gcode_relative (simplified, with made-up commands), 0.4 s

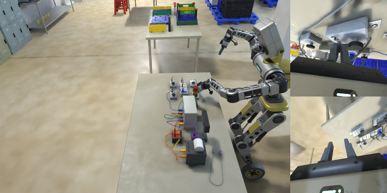R 304 -400 283, 33 0 -94, 29 95 10, 34. L 546 -127 53, 54 -45 -71, 64 77 0, 12. Base. Camera 785 1474 1208, 10 -79 -60, -99 -8 -7

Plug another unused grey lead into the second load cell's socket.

T2 G91 G1 X-1.2 Y0.6 Z-8.3 A0.0 B0.0 C0.0 S0.0
